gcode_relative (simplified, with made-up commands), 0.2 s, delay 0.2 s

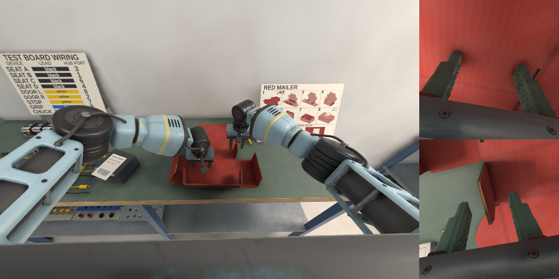R 586 -143 60, 4 0 -100, 4 100 0, 45. L 509 27 16, 18 -1 -98, 4 100 0, 63. Base. Head -1 45. Camera 100 -1 589, 71 -2 -70, -2 -100 0

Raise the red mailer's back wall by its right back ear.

T1 G91 G1 X-0.8 Y-0.3 Z-0.7 A0.0 B0.4 C0.0 S38.9
T2 G91 G1 X0.0 Y0.0 Z0.0 A0.0 B0.0 C0.0 S59.7
